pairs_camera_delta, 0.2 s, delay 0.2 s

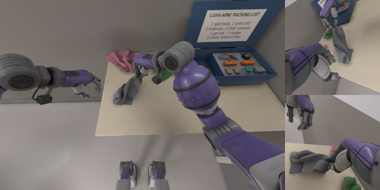R -15 -96 494, -16 36 92, -73 -67 14, 1, tips 15 34 125, 21 50 125, 5 51 126, -13 47 122. L -216 -12 460, 0 50 86, -70 62 -36, 34, tips 14 -22 124, 23 -71 126, 6 -72 126, -10 -40 66. Base. Head 0 60. Camera 1286, 0 -50 -87

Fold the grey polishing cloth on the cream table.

R: position x=+0 y=-27 z=-43 rotation rx=+4.6 ry=-4.8 rz=+2.8 grip=-1 thumb thumb_x=+3 thumb_y=+33 thumb_z=-15 index index_x=-2 index_y=-19 index_z=-9 middle middle_x=+0 middle_y=-10 middle_z=-5 ring ring_x=+0 ring_y=+0 ring_z=+0 | L: position x=+0 y=+0 z=+0 grip=+1 thumb thumb_x=+0 thumb_y=+0 thumb_z=+0 index index_x=+0 index_y=+0 index_z=+0 middle middle_x=+0 middle_y=+0 middle_z=+0 ring ring_x=+0 ring_y=-1 ring_z=-1 | base forward=+0 left=+0 turn_left=+0.0
